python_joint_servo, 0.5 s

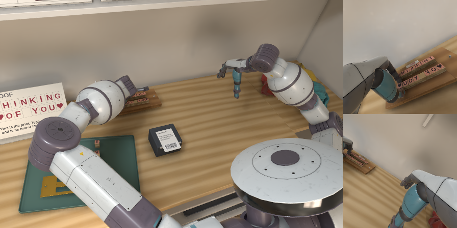R joints 107 55 -40 117 -116 101 -135, 720 -282 246, 0 0 -100, 100 0 0, 119, tips 21 -14 152, 30 130 154, 6 130 155. L joints 144 36 -120 89 66 -52 72, 930 168 45, 5 0 -100, -100 -9 -4, 5, tips 22 -41 152, 24 -78 155, 9 -55 79. Torso joints 277. Base. Camera -14 418 1018, 60 -35 -72, -39 -91 12
right.servo_j([1.864, 0.964, -0.702, 2.037, -2.029, 1.768, -2.350])
right.gripper.move(0.119)
right.move_thumb(0.021, -0.014, 0.152)
right.move_index(0.030, 0.130, 0.154)
right.move_middle(0.006, 0.130, 0.155)
left.servo_j([2.521, 0.622, -2.100, 1.562, 1.152, -0.903, 1.262])
left.gripper.move(0.005)
left.move_thumb(0.022, -0.041, 0.152)
left.move_index(0.024, -0.078, 0.155)
left.move_middle(0.009, -0.055, 0.079)
torso.move(0.277)
base.move(0.000, 0.000, 0.000)

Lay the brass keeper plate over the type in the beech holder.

right.servo_j([1.865, 0.963, -0.702, 2.038, -2.029, 1.769, -2.349])
left.servo_j([2.576, 0.646, -2.095, 1.591, 1.198, -0.932, 1.228])
left.gripper.move(0.010)
left.move_thumb(0.022, -0.037, 0.152)
left.move_index(0.024, -0.080, 0.155)
left.move_middle(0.009, -0.054, 0.085)
